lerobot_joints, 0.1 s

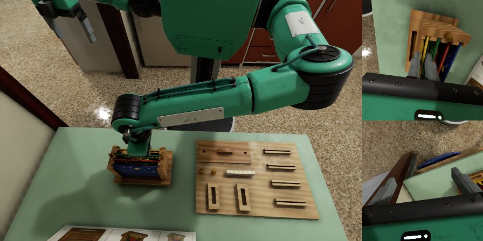R joints 143 83 -108 130 -62 111 -128, 345 -388 336, 0 0 -100, 0 100 0, 110. L joints 100 4 -105 80 103 -78 -4, 590 -88 134, 0 0 -100, 98 21 0, 10. Torso joints 551. Base. Camera 768 82 656, -51 -15 -85, -25 97 -2
{"right_j1.pos": 142.7, "right_j2.pos": 82.6, "right_j3.pos": -108.0, "right_j4.pos": 130.4, "right_j5.pos": -61.7, "right_j6.pos": 111.2, "right_j7.pos": -127.9, "right_grip.pos": 100, "left_j1.pos": 100.0, "left_j2.pos": 3.9, "left_j3.pos": -104.7, "left_j4.pos": 80.1, "left_j5.pos": 102.6, "left_j6.pos": -77.8, "left_j7.pos": -4.2, "left_grip.pos": 9, "t1.pos": 551.1, "forward.pos": 0.0, "left.pos": 0.0, "turn_left.pos": 0.0}

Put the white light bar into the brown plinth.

{"right_j1.pos": 142.7, "right_j2.pos": 82.6, "right_j3.pos": -108.0, "right_j4.pos": 130.4, "right_j5.pos": -61.7, "right_j6.pos": 111.2, "right_j7.pos": -127.9, "right_grip.pos": 100, "left_j1.pos": 100.2, "left_j2.pos": 4.0, "left_j3.pos": -104.6, "left_j4.pos": 80.3, "left_j5.pos": 102.7, "left_j6.pos": -77.9, "left_j7.pos": -4.1, "left_grip.pos": 15, "t1.pos": 551.2, "forward.pos": 0.0, "left.pos": 0.1, "turn_left.pos": 0.0}
